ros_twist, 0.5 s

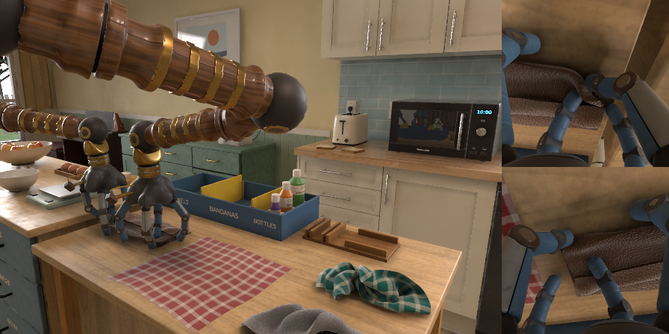R 508 33 23, 6 5 -100, 78 62 7, 35, tips 0 -35 181, 85 0 179, 0 19 179, -69 0 179. L 503 250 20, 6 -5 -100, -79 60 -8, 12, tips 0 13 179, 85 0 179, 0 -19 178, -58 0 179. Base. Camera -69 -758 437, 77 60 -23, 62 -79 0

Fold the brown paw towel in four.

right_twist: {linear: {x: 0.000, y: 0.000, z: 0.000}, angular: {x: 0.00, y: 0.00, z: 0.00}}
right_gripper: {position: 0.035}
right_thumb: {thumb_x: 0.000, thumb_y: 0.000, thumb_z: 0.000}
right_index: {index_x: 0.000, index_y: 0.000, index_z: 0.000}
right_middle: {middle_x: 0.000, middle_y: 0.000, middle_z: 0.000}
right_ring: {ring_x: 0.000, ring_y: 0.000, ring_z: 0.000}
left_twist: {linear: {x: 0.000, y: 0.000, z: 0.000}, angular: {x: 0.00, y: 0.00, z: 0.00}}
left_gripper: {position: 0.020}
left_thumb: {thumb_x: 0.000, thumb_y: 0.026, thumb_z: 0.007}
left_index: {index_x: 0.000, index_y: 0.000, index_z: 0.000}
left_middle: {middle_x: 0.000, middle_y: 0.000, middle_z: 0.000}
left_ring: {ring_x: -0.012, ring_y: -0.003, ring_z: 0.002}
cmd_vel: {linear: {x: 0.000, y: 0.000}, angular: {z: 0.000}}
